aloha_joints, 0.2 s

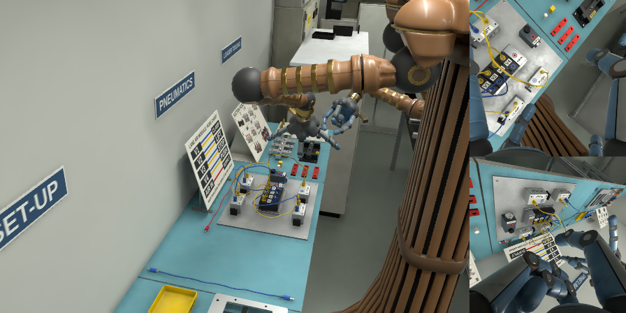R joints -28 -42 75 115 93 -97 -85, 290 -482 298, 42 67 -61, 32 52 79, 0, tips 0 31 136, 31 0 179, 0 -22 88, -30 0 179. L joints 5 81 -115 114 -127 46 34, 393 -269 297, 0 -48 -88, 0 -88 48, 124, tips 0 97 179, 144 0 159, 0 -47 178, -144 0 159. Torso joints 655. Base. Camera 253 1447 1071, 22 -87 -44, -97 -26 2
[0.079, 1.406, -2.015, 1.994, -2.212, 0.802, 0.595, 0.63, 0.000, 0.097, 0.179, 0.144, 0.000, 0.159, 0.000, -0.047, 0.178, -0.144, 0.000, 0.159, -0.490, -0.733, 1.301, 2.005, 1.629, -1.690, -1.477, 0.00, 0.000, 0.031, 0.136, 0.031, 0.000, 0.179, 0.000, -0.022, 0.088, -0.030, 0.000, 0.179, 0.655, 0.000, 0.000, 0.000]

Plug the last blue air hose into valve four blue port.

[0.150, 1.442, -2.061, 2.058, -2.205, 0.799, 0.585, 0.53, 0.000, 0.086, 0.179, 0.146, 0.000, 0.157, 0.000, -0.036, 0.166, -0.146, 0.000, 0.158, -0.489, -0.733, 1.300, 2.006, 1.628, -1.689, -1.477, 0.00, 0.000, 0.041, 0.109, 0.030, 0.000, 0.179, 0.000, -0.021, 0.100, -0.029, 0.000, 0.179, 0.655, 0.000, 0.000, 0.000]
